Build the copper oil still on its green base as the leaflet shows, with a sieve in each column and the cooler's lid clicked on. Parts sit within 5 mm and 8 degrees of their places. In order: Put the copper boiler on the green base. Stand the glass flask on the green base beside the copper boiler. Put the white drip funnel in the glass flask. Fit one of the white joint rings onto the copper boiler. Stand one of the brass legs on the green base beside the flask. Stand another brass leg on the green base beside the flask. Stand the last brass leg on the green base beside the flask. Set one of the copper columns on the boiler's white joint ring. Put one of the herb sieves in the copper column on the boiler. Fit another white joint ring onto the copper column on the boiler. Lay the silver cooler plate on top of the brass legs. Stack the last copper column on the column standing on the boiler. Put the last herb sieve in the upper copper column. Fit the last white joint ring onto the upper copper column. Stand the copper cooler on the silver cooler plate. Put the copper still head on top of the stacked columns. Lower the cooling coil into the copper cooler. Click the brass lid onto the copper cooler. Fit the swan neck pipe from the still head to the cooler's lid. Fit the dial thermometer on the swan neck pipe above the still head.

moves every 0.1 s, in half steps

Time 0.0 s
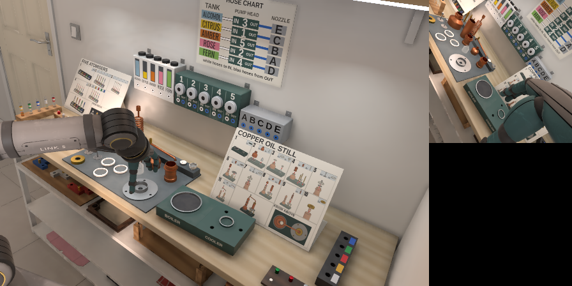C529 R466617415500600500531500595081t513490603i518589604m503590605e388581363

R501500502
R501496502
R501484502e500484500
R501466502e500466500
R501448502e500450500
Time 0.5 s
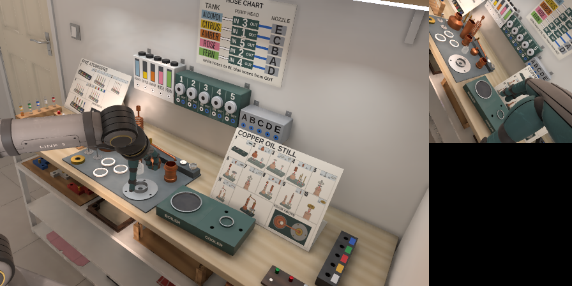C529 R466615415500600500531500595081t513490603i518589604m503590605e388579363

R501434502e501444502
R501434502e501442502
R501436502e500442500
R501440502e500442500
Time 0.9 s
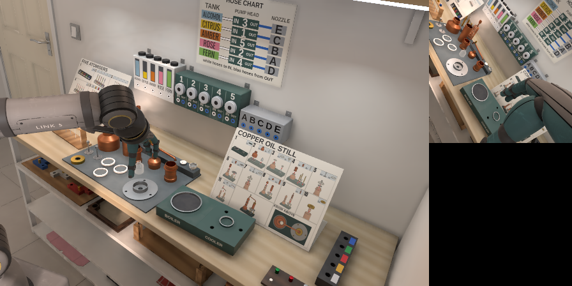C529 R466605415500600500531500595081t513490603i518589604m503590605e388570363

R501442502e500442500
R501442502e500442500
R501444502e500442500
R501452502e499442498
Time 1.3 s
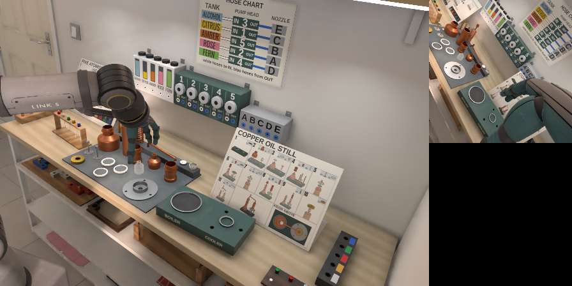C529 R465596415500600500531500595081t513490603i518589604m503590605e388561363

R501468502e499456498
hold
hold
hold
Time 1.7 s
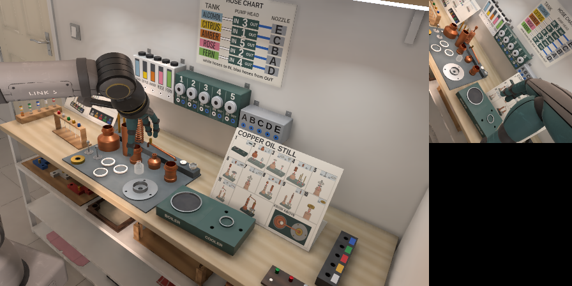C529 R465592415500600500531500595081t513490603i518589604m503590605e388556363

hold
hold
hold
Ri501500500m501500500
Ri502500500
Rm502500500
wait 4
B501501499
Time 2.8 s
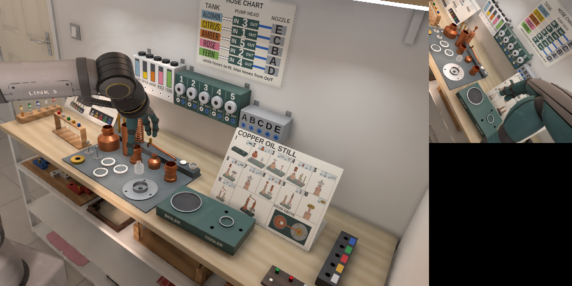C529 R465592415500600500531500595081t513490603i520589604m505590605e388556363

B505505496
R501500502 B513512491
B522519485
B530526479
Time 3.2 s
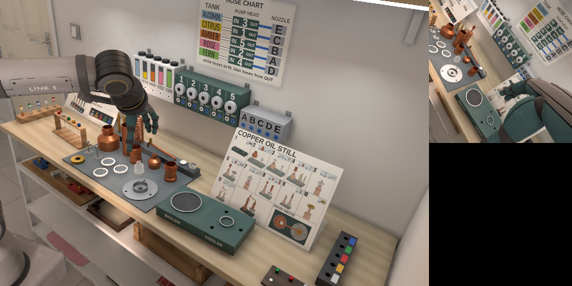C529 R464592420500600500534500594081t513490603i520589604m505590605e385556369

B536532474
B542537470
B547541467
B550543465
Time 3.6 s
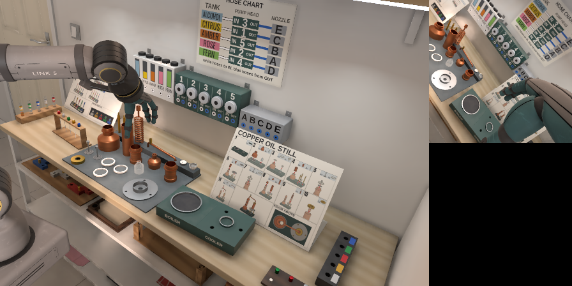C529 R460592436500600500542500591081t513490603i520589604m505590605e378556391

B551545464
B551545464
B550543465
B547540467
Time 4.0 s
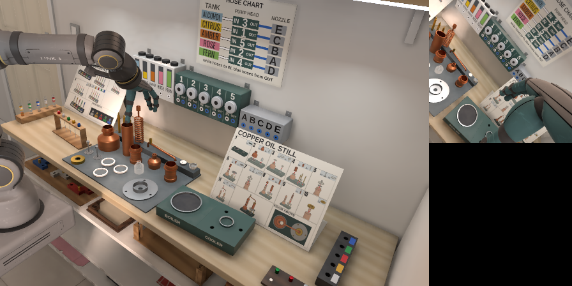C529 R458592455500600500552500586081t513490603i520589604m505590605e371556418

B542537470
B536532474
B529526479
B522519484
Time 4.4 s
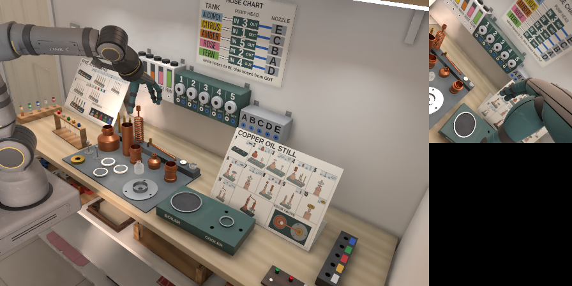C529 R457592467500600500558500582081t513490603i520589604m505590605e368556439

B513512490
hold
hold
hold
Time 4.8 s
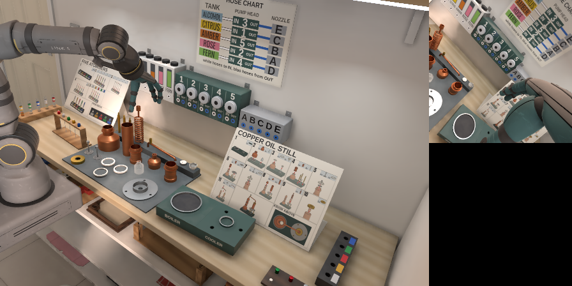C529 R457592468500600500559500581081t513490603i520589604m505590605e367556443

hold
hold
hold
R502502504i500499501
R502514528500494500500t500506501i500491501m500494500
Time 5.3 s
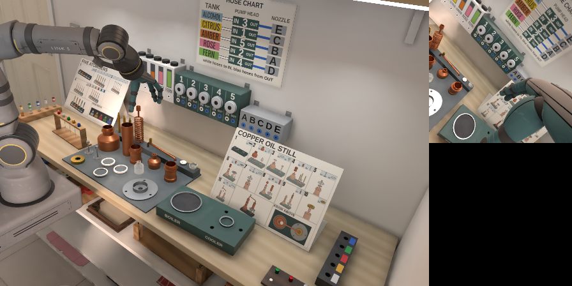C529 R457592469500600500559500581081t513490603i520589604m505590605e367556443

R501530557500488500500t500511501i500486501m500488500
R493552595500480500500t500511501m500488500
R482570626500476500500t500505500i500497499m500494500
R468582645500472500500t500505500i500498500m500495500
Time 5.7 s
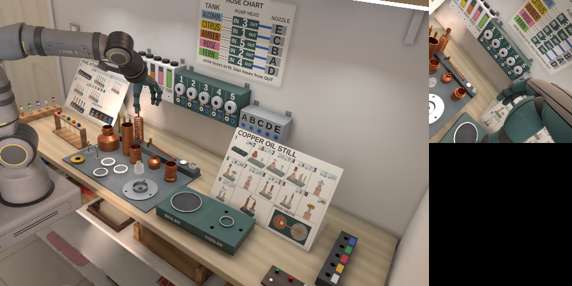C529 R456599481500600500551500586064t513501605i520576605m505578605e369556444

R454588652500468500500t500505500i500498500m500498500
R443588652500468500500t500517500i500491500m500492499
R433588651500466500500t500503500i500498500m500498500
R427588649500468500500t500498500i500502500
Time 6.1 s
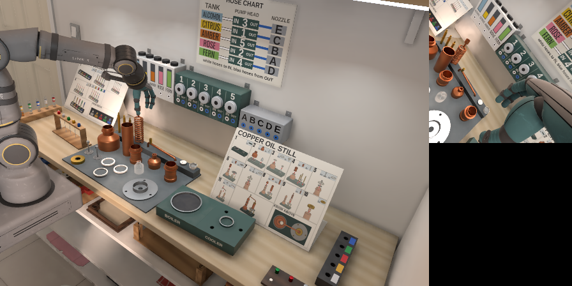C529 R448612504500600499536501593048t513511605i520570605m505572605e372555446

R421588646503466500500
R417588643503468500500m500502500
R414590640503468500500m500501500
R412592636500468500500
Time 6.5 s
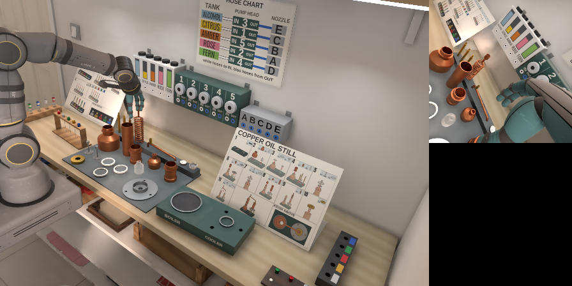C529 R436626527500600500519500598058t513505605i520575605m505574605e378556452

R410594634501468501500
R409596633501468501500
R406596633503468500500
R405594632503468500500
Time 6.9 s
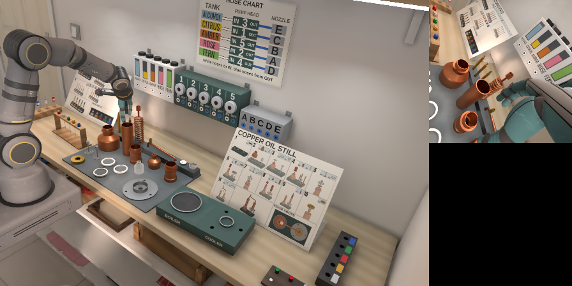C529 R422641548500600499501501600058t513505605i520575605m505575605e387559464

R402590632503466500500
R400586634501466501500
R398580634501466501500
R397578631503468500500
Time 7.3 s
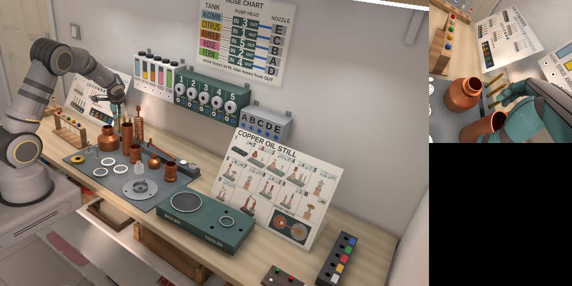C529 R406655569499600499483501599058t513505605i520575605m505575605e393568480

R403576622501470499500
R424576595501476499500
R447570566503484500500
R472550534503492500500
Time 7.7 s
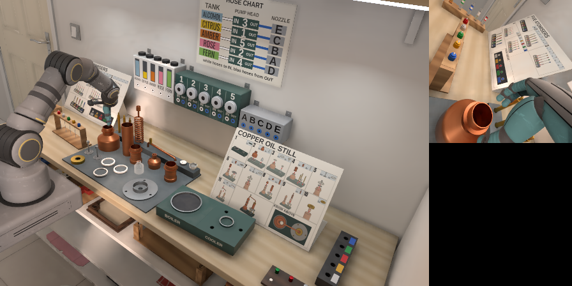C529 R393667586500600499469501595058t513505605i520575605m505575605e392581495

hold
R498510506
hold
hold
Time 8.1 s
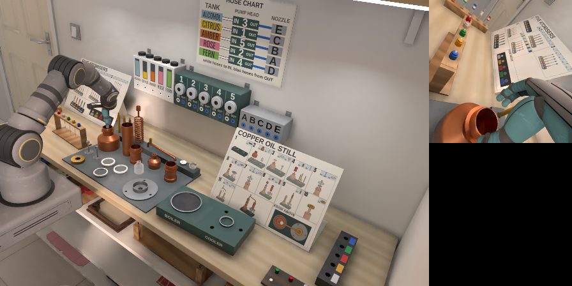C529 R391671588500600500468500595058t513505605i520575605m505575605e393583497

hold
hold
hold
R504498498
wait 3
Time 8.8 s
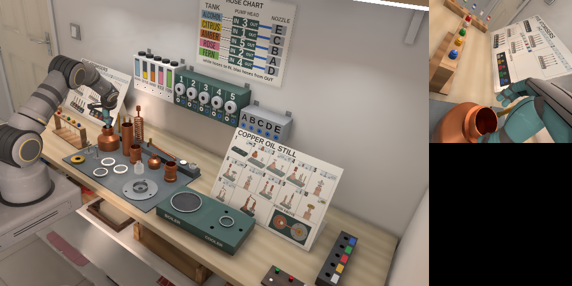C529 R391671588500600500468500595058t513505605i520575605m505575605e393583497

hold
R501512499
R503524497500498500500
R503534497
R503534497
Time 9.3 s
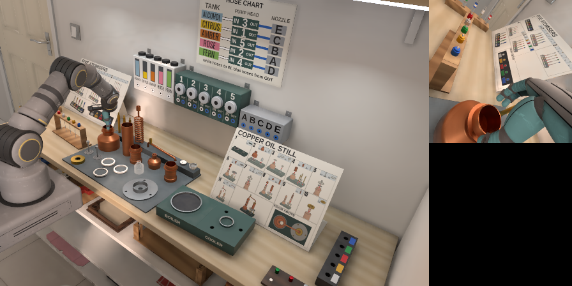C529 R392674587500600500467500594058t513505605i520575605m505575605e394585498

R500526497
hold
hold
hold
